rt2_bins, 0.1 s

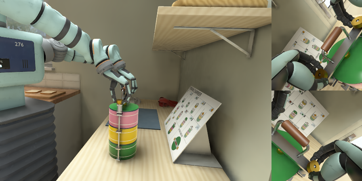R 496 128 1116, 0 0 -100, 98 21 0, 17, tips 7 25 104, 21 53 105, 5 55 105. L 458 270 1116, 0 1 -100, -100 -8 0, 17, tips 17 -25 104, 21 -55 105, 5 -52 104. Base. Camera 768 -348 1259, -39 90 -19, 91 41 4

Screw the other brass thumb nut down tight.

0 128 128 128 128 128 117 250 128 128 128 128 128 128 128 128 128 128 128 128 127 128 117 248 128 128 128 128 128 128 128 128 128 128 128 128
